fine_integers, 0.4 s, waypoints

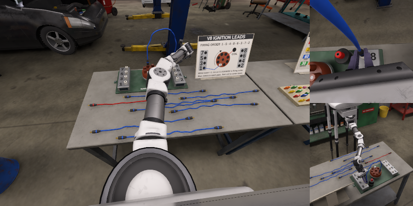R 1047 -240 115, 70 12 -70, 18 -98 1, 15. Base. Head -6 52. Camera 245 -8 612, 61 -6 -79, -11 -99 0
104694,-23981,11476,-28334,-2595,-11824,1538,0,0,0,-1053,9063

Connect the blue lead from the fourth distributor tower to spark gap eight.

104612,-24030,9684,-28342,-2602,-11784,38,-8,-12,-1,-1052,9058
